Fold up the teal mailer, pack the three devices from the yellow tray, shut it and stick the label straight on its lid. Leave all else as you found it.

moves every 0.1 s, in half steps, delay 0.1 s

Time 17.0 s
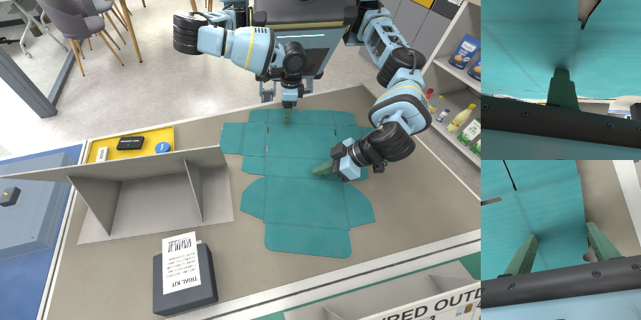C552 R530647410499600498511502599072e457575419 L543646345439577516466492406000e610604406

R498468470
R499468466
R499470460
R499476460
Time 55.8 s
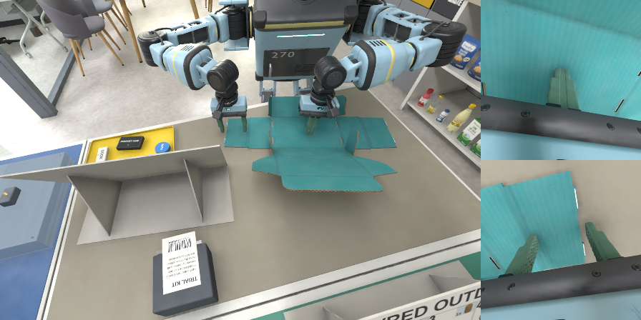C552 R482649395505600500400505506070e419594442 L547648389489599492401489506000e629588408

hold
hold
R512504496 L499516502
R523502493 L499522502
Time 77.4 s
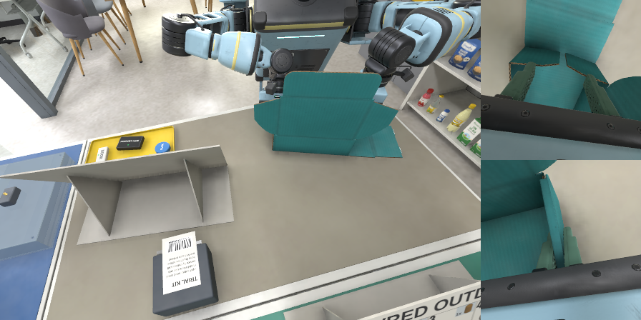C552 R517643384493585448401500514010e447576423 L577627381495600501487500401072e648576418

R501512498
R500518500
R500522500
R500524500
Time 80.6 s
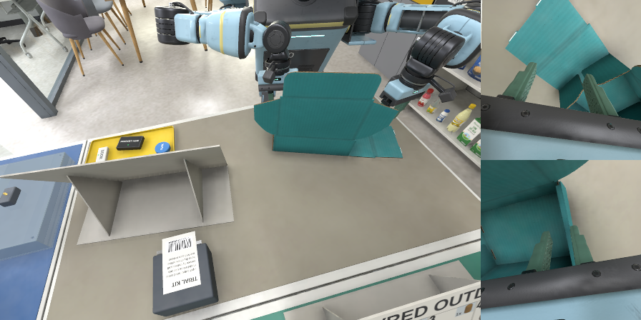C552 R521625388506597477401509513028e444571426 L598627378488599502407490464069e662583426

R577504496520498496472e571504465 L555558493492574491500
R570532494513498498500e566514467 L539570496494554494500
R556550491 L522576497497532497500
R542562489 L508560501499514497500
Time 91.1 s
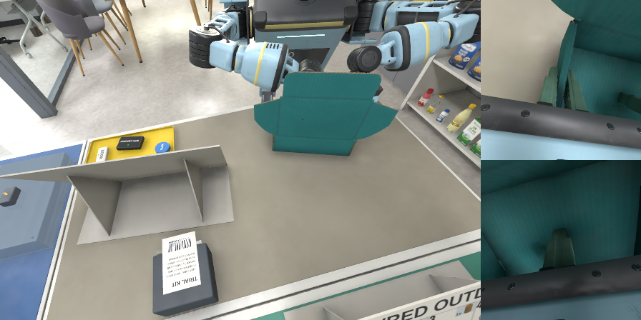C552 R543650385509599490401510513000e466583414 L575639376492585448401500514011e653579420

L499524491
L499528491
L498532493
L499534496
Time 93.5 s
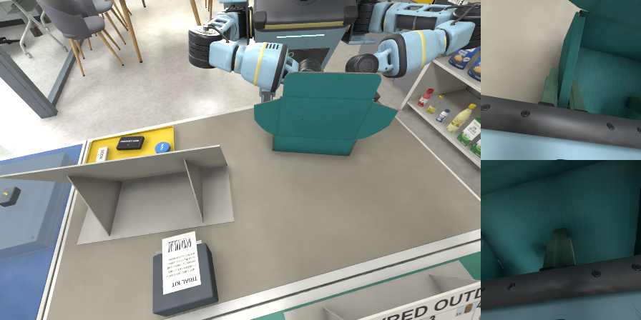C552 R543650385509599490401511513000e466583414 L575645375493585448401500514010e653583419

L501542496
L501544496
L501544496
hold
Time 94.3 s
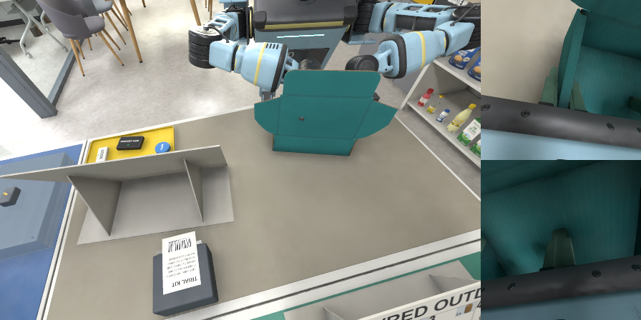C552 R543648385510599490402511516000e466582414 L575645375493587450401500514010e652582419

R491396503501522492500 L497496495
R482396509499522491500e471442524
R456416517499524491500
R432438526501524492500
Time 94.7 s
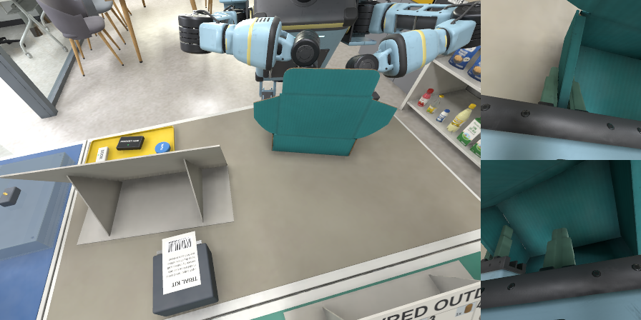C552 R538627387514598487407518533000e458571420 L575644375492585449401500514009e652581419

R414460530501522492500 L501504498
R405468531501522492540
R402472533500522494540
R403472531503524492540e412500567
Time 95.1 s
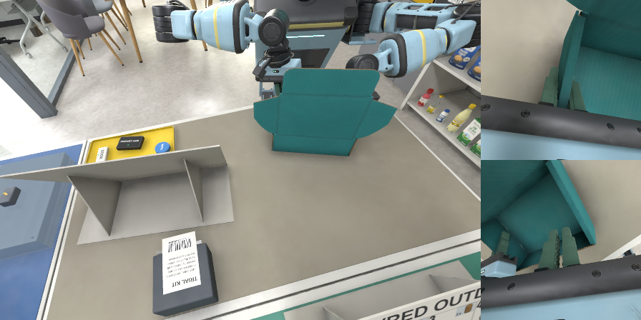C552 R521619393518597484414523546013e442570427 L575644374492585449401500514009e652581419

R403474526512532489539e418508569
R403472524520542484500e423516571
R402472522525548483500e431518572
R402472522525550481500
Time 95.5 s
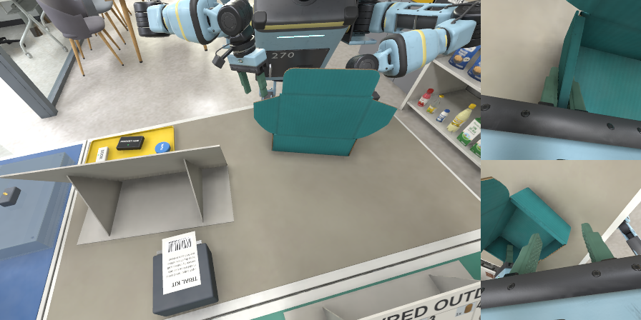C552 R497612400525596489437524573060e420573447 L575644374492585448401500515009e652581419

R402472522525550481500 L501502498
R409472520523546482500 L499500497
R446484511514528490500 L489500488498496499500
R482496502 L479500476498492499500
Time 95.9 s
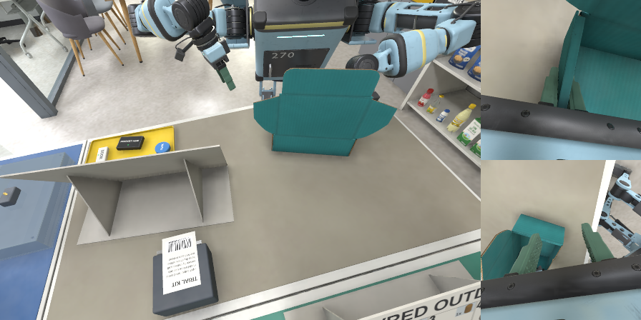C552 R480607404534594494465518592060e411578458 L574644374492585448401500514009e652581419

L471500467498490499500
L466500463498490499500
R500500500 L465500467498490499500
L471500473497492501500
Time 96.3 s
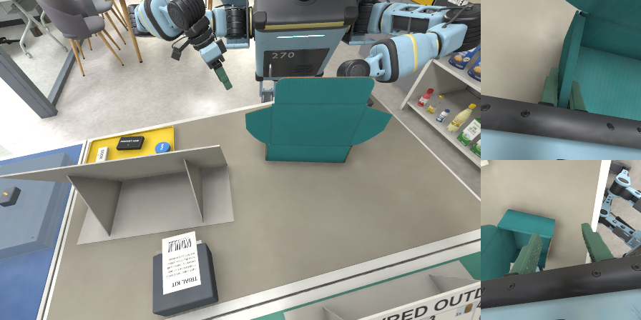C552 R479607404534594495466517592060e411579460 L567644366497585448400500507009e642581414

L484500484
L496502494498498499519
hold
hold
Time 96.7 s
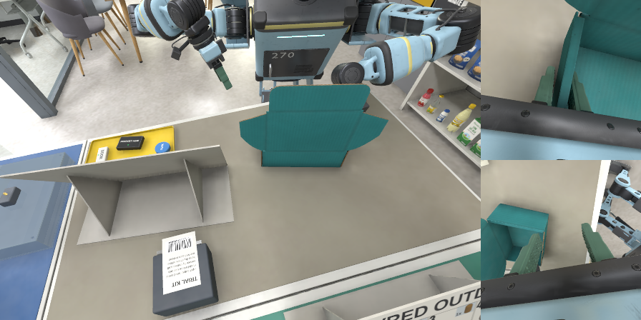C552 R479607404534594495466517592060e411579460 L565644364498585447400500505026e639581412

hold
L500498500502500501500
L501470503511500504500
L502440507521502505500
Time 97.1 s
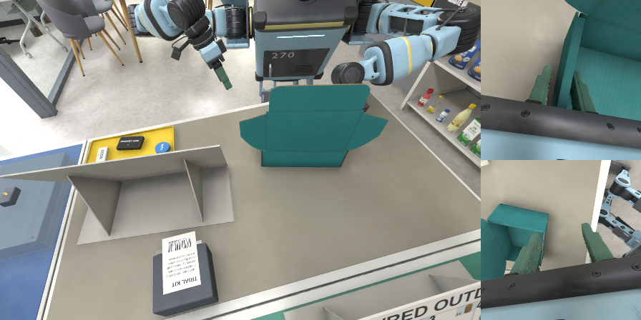C552 R479607404534594495466517592060e411579460 L565641365497587450400499504028e639580413

L503426516527504507500
L503426522527502507500
L504428527527502507500
L505434529527502507500
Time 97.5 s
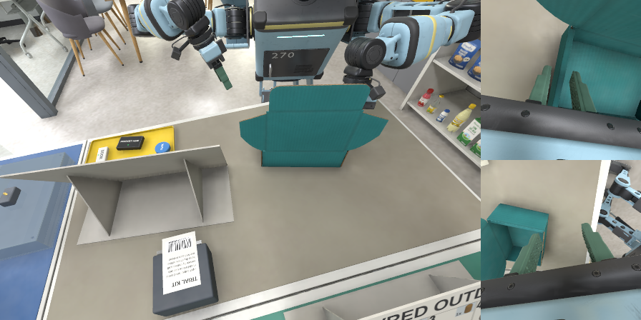C552 R479607404534594495466517592060e411579460 L565627368492594466400493506028e641576415

L506460519517502506500
L503488505
L500502500
hold
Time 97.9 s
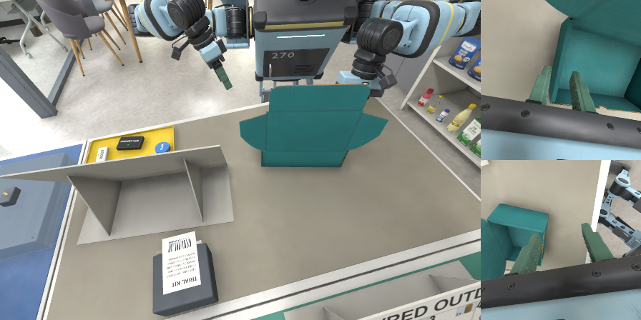C552 R479607404534594495466517592060e411579460 L566620372488596476401489506028e643573416

hold
hold
L499500502
hold
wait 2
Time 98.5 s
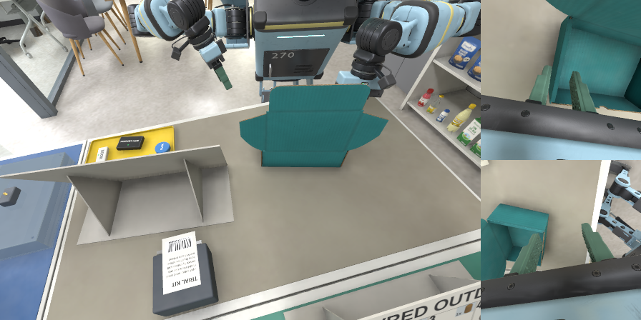C552 R479607404534594495466517592060e411579460 L566620372488596476401489506028e643573416

L526486528513472506500
L551474555523444512500e549488529
L563468563527434515500e561486539
L561468565528432516500e564492543
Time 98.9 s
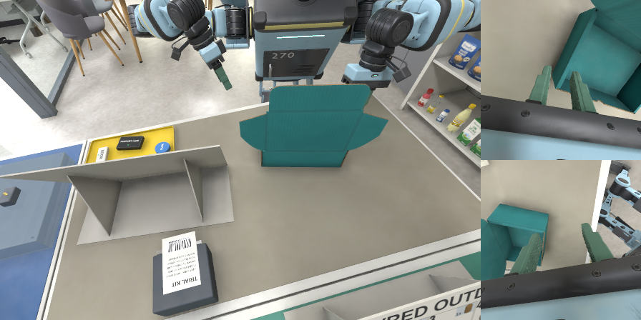C552 R479607404534594495465517592060e411579460 L573617380488598484404484478028e648572419

L560468565530432517500e566496548
L561470563530434517500e567500552
L561470563528434516500e569504559
L555472561527438515500e562508559
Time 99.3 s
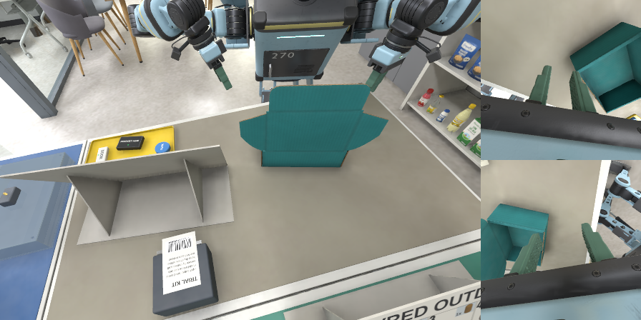C552 R479607404534594495466517592060e411579460 L586610393480598497429483432028e662571430

L533482539518462510500
L513494513508486503500
L500500500
hold
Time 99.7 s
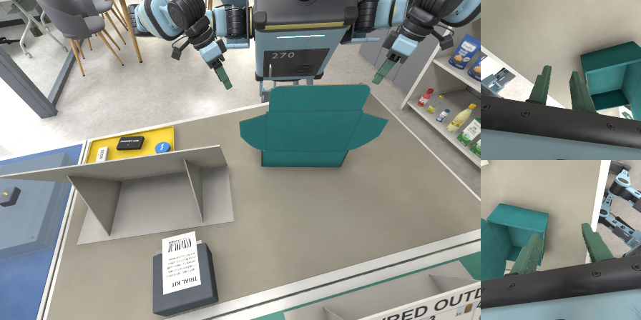C552 R479607404534594495466517592060e411579460 L592607400474597501448487415028e671572438

hold
hold
L502500501
hold
hold
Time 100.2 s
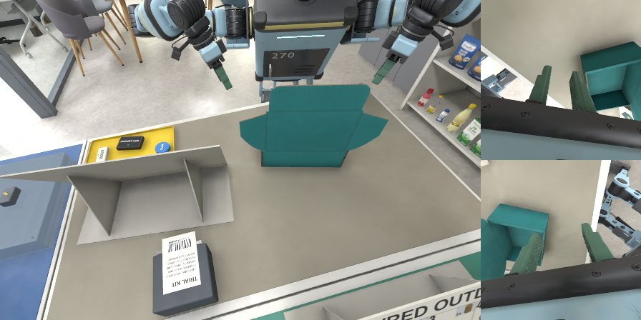C552 R479607404534594495466517592060e411579460 L592607400474597501448487415028e671572438

hold
B504498500
B515493501
B529486502
B539480503
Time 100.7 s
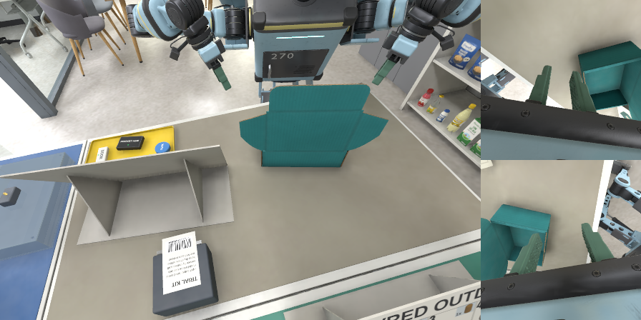C552 R478606401534594494465518592060e409579457 L591607397474597501448487415028e670572436

B543478503
B540480502
B529485501
B513493501
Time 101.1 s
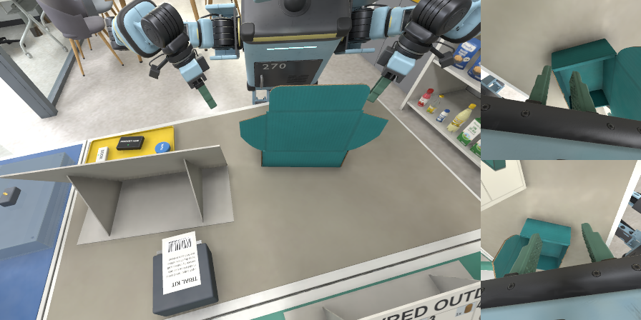C552 R467607380534594496465517592060e399579436 L580607377474597501449488415028e659572417

L504496508
hold
hold
hold
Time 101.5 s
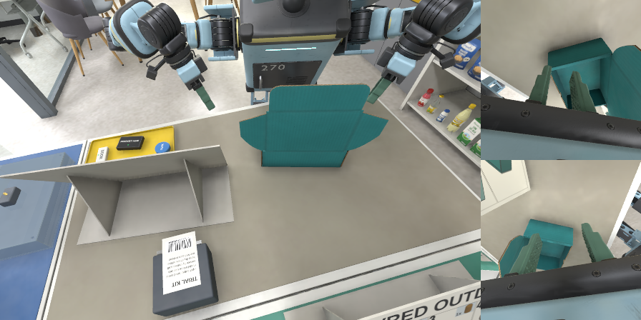C552 R468607381534594495464518592060e399579436 L581607379474597501449487415028e659572417

hold
L500500500
hold
hold
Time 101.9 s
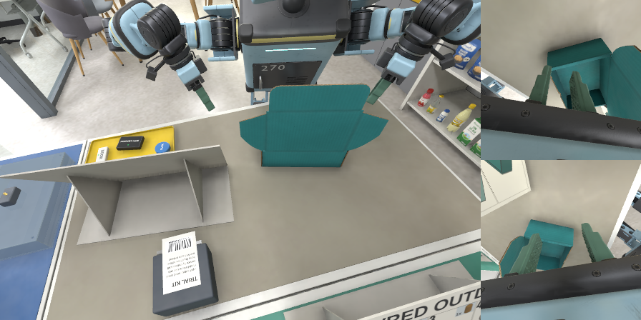C552 R468607380534594495465517592060e399579436 L581607378474597501449487415028e659572417

hold
R457516502502506505507
R414530504503512510500
R396534506504514512500
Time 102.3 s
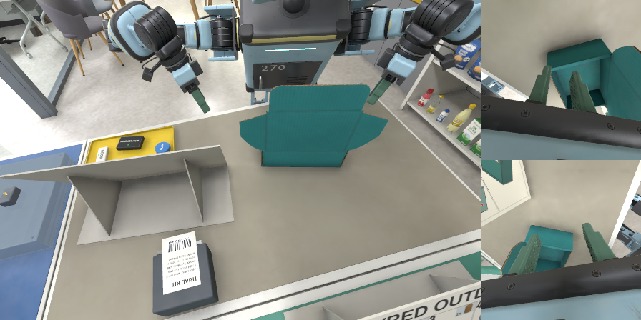C552 R462609380531595495467515593067e398580437 L581607378474597501449487415028e659572417

R399534505504514514500
R401536504504514514500
R401536506506516513500
R399534505506516513500e489514538
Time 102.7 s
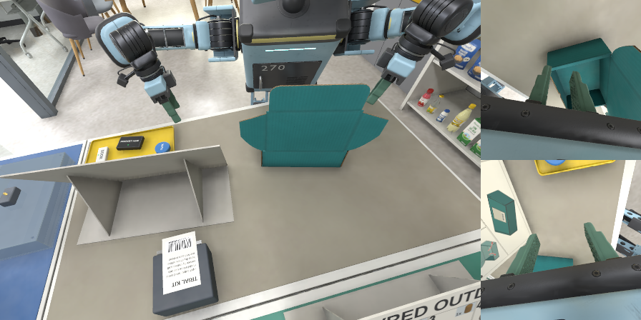C552 R437618381521598496478509597067e392588449 L581607378474597501449487415028e659572417

R399534505504514514500
R399534505504514514500
R399536505504514512500
R399536505504514512500
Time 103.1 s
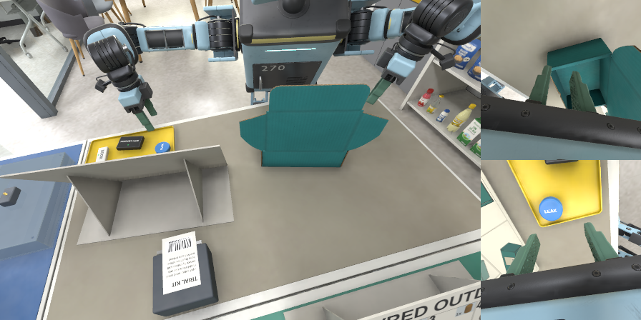C552 R417624382512599497486505599067e390591454 L581607378474597501449487415028e659572417

R399536503504514514500
R401534504505514515500
R408532504504514514500
R442520503501510509500
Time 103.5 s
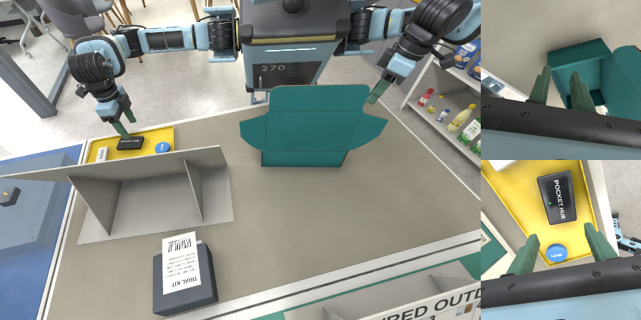C552 R393633383502600500498500600067e389594459 L581607378474597501449487415028e659572417

hold
hold
hold
hold
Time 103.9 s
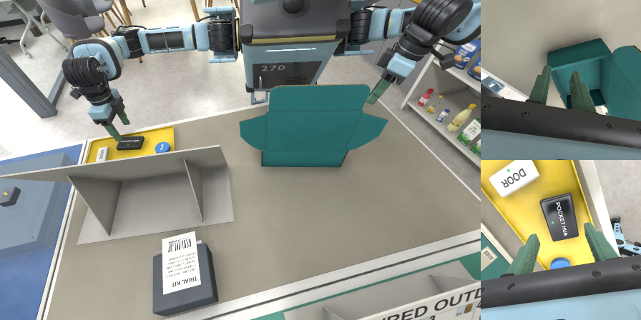C552 R390634384500600500500500600067e389595459 L581607378474597501449487415028e659572417

hold
R498530499500498500500
R496556499
R496560501
R498550499
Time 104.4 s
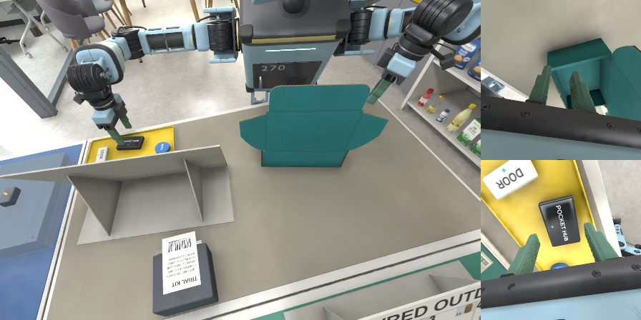C552 R390640383500600500499500600067e389596460 L581607378474597501449487415028e659572417

R500536500
R500520500
R500508500
hold
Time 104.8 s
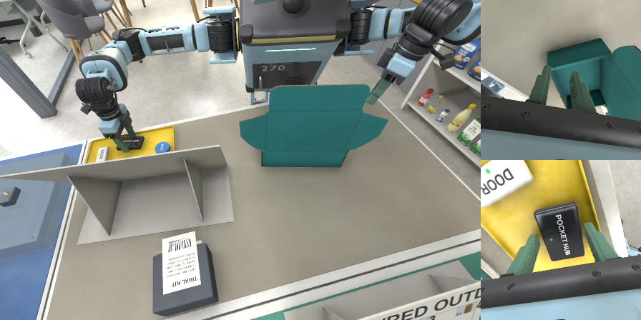C552 R390648383500600500499500600067e389597460 L581607378474597501449487415028e659572417

hold
R500500500500500500477
hold
hold
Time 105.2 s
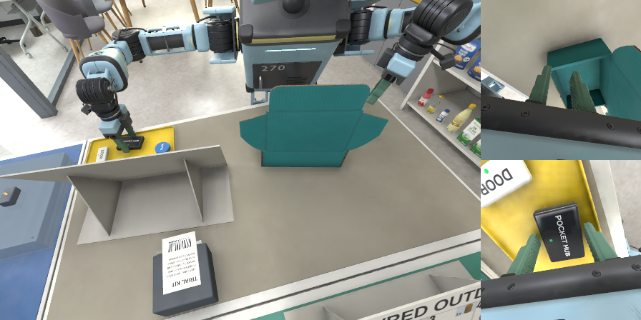C552 R390648383500600500499500600056e389597460 L581607378474597501449487415028e659572417

hold
R500498500
R500488500
R500472500
R500442500
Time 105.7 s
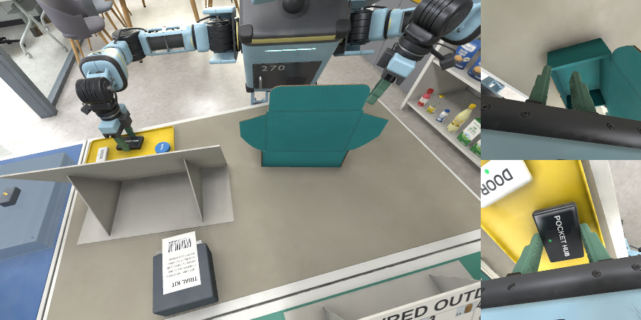C552 R390647383500600500499500600055e389597460 L581607378474597501449487415028e659572417

R501422498
R502446501
R500482500
hold
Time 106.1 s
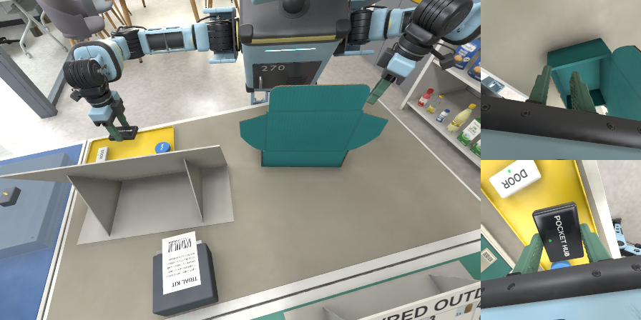C552 R390635383500600500499500600055e389595459 L581607378474597501449487415028e659572417

R500500500
R508498501500496500500
R545484499500484500500e504490495
R585472494500472500500e506482483
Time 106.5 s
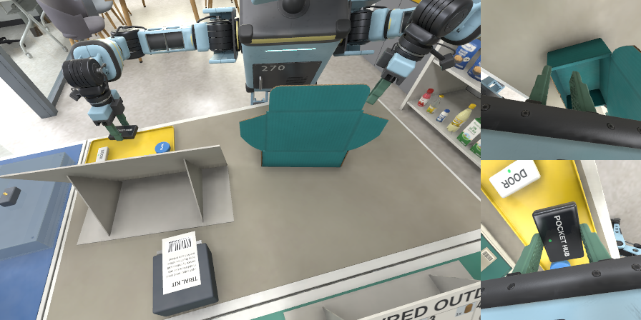C552 R390635383500600500498500600055e389595459 L581607378474597501449487415028e659572417

R603464491500464500500e505482474
R604464494502464501500e507482467
R604466494501464498500e511474462
R606468495501464498500
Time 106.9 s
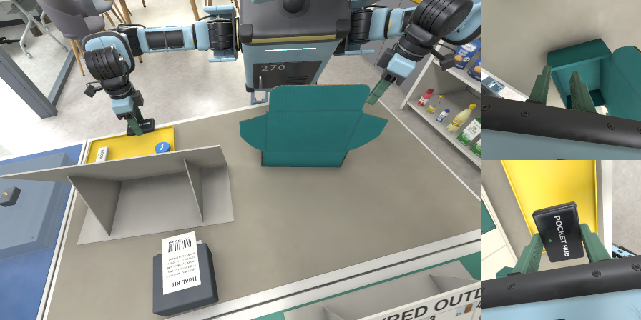C552 R411628382499600500474500597055e390591454 L581607378474597501449487415028e659572417

R608474493500464500500
R608482493500464500500
R608488493501464498500
R608494493501464498500e529470442
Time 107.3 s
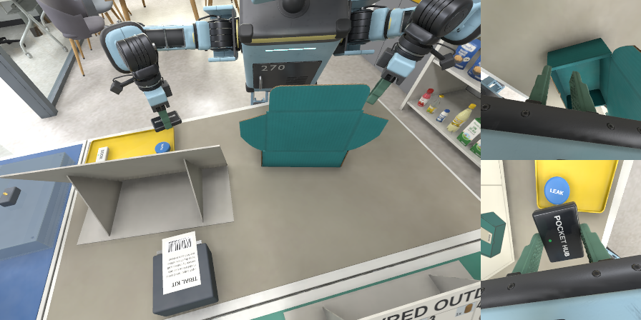C552 R437622381499600500446500584055e395584440 L581607378474597501449487415028e659572417

R611498492501464498500
R611498492500464500500
R610500494500464500500
R610500494501464498500e553474434
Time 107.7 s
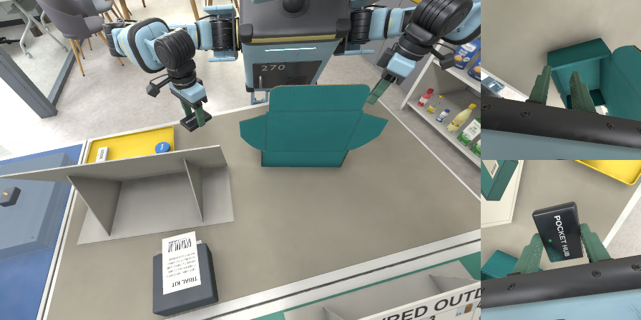C552 R458621379499600500427499569055e402579429 L581607378474597501449487415028e659572417

R610500494501464498500e559474434
R609500491498464499500e568478433
R611500492498464499500e574482435
R610500494501464498500e579484438
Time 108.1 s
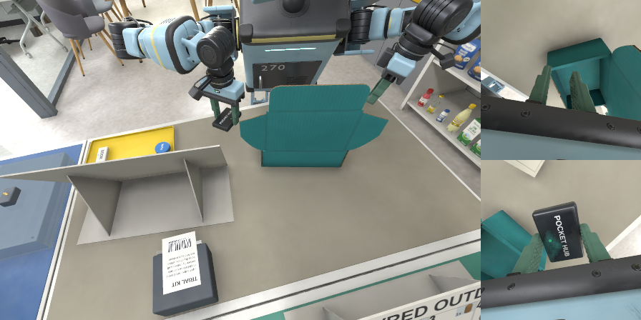C552 R482621378500600500411500546055e415574414 L581607378474597501449487415028e659572417

R608498493501464498500
R608500493500466500500
R610500494500466500500
R602500493499466497500e590496461
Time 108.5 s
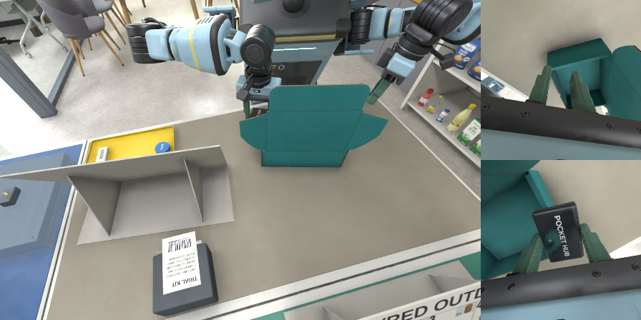C552 R509621376499600501402499517055e439572398 L581607378474597501449487415028e659572417

R563500496499478497500e553496481
Re514496496
R498498499
hold
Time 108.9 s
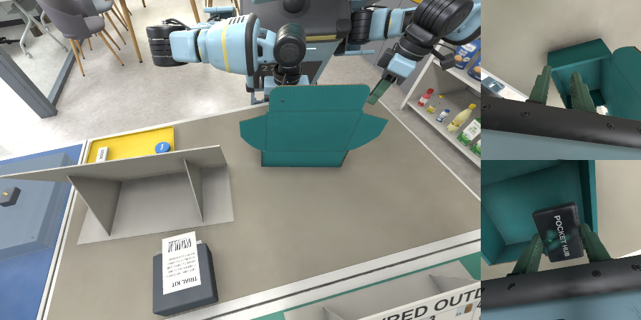C552 R521621376500600500400500504055e446571396 L581607378474597501449487415028e659572417

R500502500
R501514498
R497530497500502500500
R497558497
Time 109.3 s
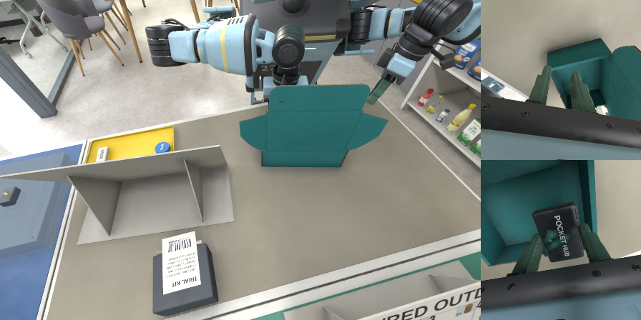C552 R520622375500600500400500505055e446571396 L581607378474597501449487415028e659572417

R499582497
R500590500
R500580500e501532492
R500558500e502522494
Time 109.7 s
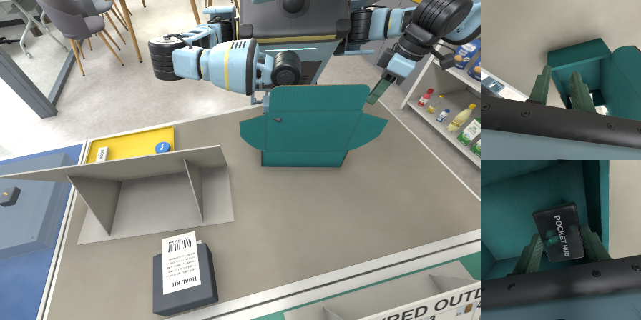C552 R520641375500600500400500505055e446581393 L581607378474597501449487415028e659572417

R500536500
R500520500
R500510500500500500511
hold
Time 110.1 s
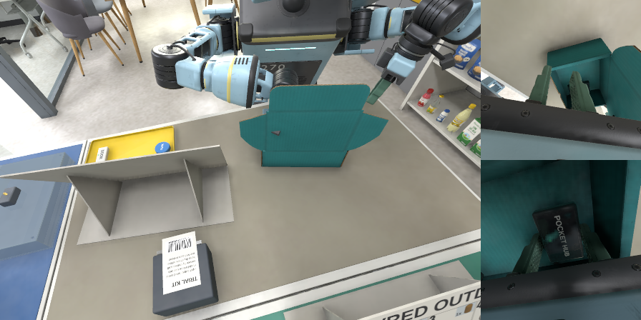C552 R520648375500600500400500505055e446584393 L581607378474597501449487415028e659572417

hold
hold
R500498500
R500482500
R499466502
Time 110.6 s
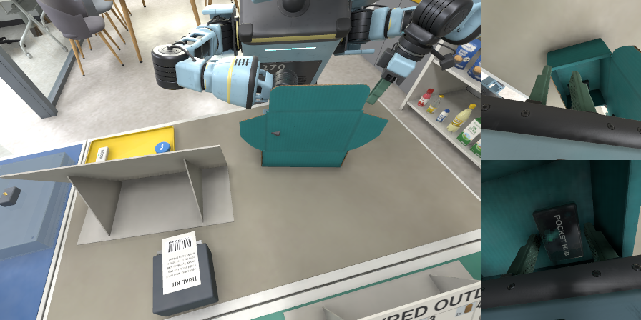C552 R520648375500600500400500505066e446583393 L581607378474597501449487415028e659572417

R499472502
hold
hold
hold
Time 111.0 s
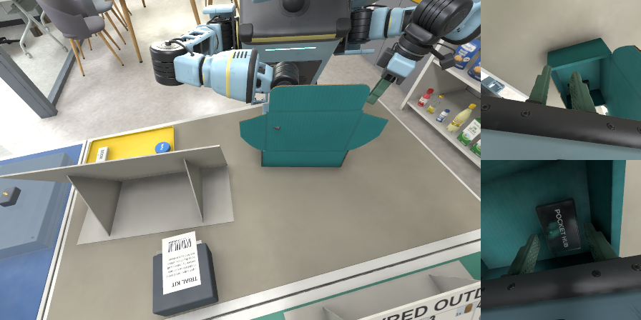C552 R520643375500600500400500505066e445582393 L581607378474597501449487415028e659572417

R501462503
R501422504
R500404506
R493414508500504500500e499452516
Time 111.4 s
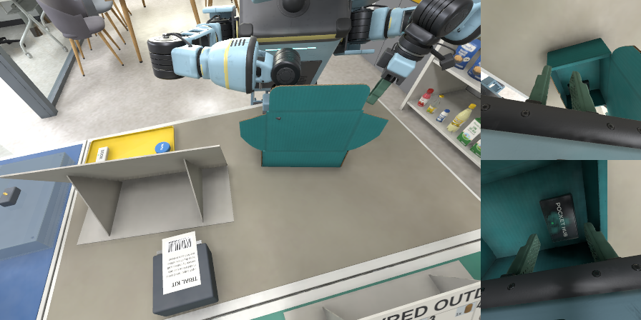C552 R520630376500600500400500505066e445575395 L581607378474597501449487415028e659572417

R455450501500524500500
R415488496502546501500
R394506495502558501500
R394508495500558500500e415504549
